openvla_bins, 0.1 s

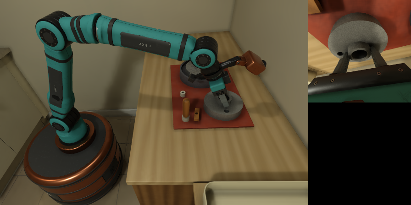R 280 -17 728, 51 66 55, 12 -69 72, 57. Camera 567, -9 -73 -68

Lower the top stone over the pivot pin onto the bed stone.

128 124 125 128 128 128 110
